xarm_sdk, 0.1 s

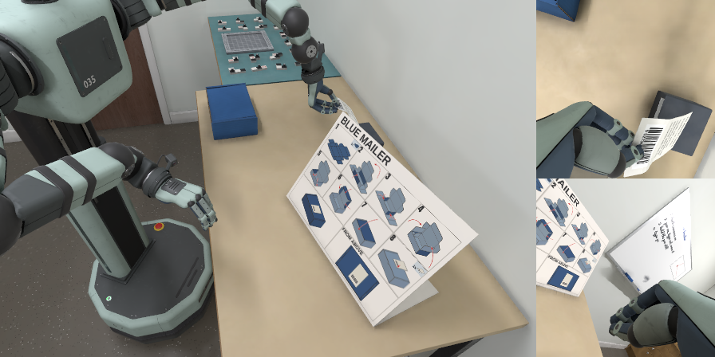R 460 -172 975, 55 -9 -83, 82 -13 56, 0, tips 12 35 105, 18 42 106, 4 41 105, -11 42 102. L 631 331 978, 85 16 -50, 49 8 87, 0, tips 13 -30 103, 18 -38 104, 4 -38 104, -11 -38 102. Base. Camera 699 -524 1511, -21 67 -71, 95 31 1
right.set_servo_cartesian([460.3, -171.5, 974.9, 146.0, 0.1, 81.0])
right.set_gripper_position(0)
right.move_thumb(12.2, 34.7, 104.6)
right.move_index(17.9, 42.4, 105.6)
right.move_middle(3.6, 40.9, 105.1)
right.move_ring(-10.5, 42.3, 102.1)
left.set_servo_cartesian([631.2, 331.3, 978.3, 120.0, -0.2, 100.2])
left.set_gripper_position(0)
left.move_thumb(13.5, -30.3, 103.4)
left.move_index(17.5, -37.7, 103.8)
left.move_middle(4.5, -37.7, 104.3)
left.move_ring(-10.7, -38.4, 102.3)
base.move(0.0, 0.0, 0.0)

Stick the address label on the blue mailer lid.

right.set_servo_cartesian([460.0, -171.6, 974.9, 146.0, 0.1, 80.9])
right.move_thumb(12.5, 37.8, 103.4)
right.move_index(17.1, 38.9, 104.4)
right.move_middle(4.0, 40.6, 104.5)
right.move_ring(-10.5, 43.0, 102.1)
left.set_servo_cartesian([631.1, 331.1, 978.2, 120.0, -0.3, 100.2])
left.move_thumb(16.5, -55.3, 91.4)
left.move_index(15.5, -22.7, 95.8)
left.move_middle(4.4, -27.7, 98.3)
left.move_ring(-10.7, -38.6, 102.3)
base.move(-0.1, 0.0, 0.0)
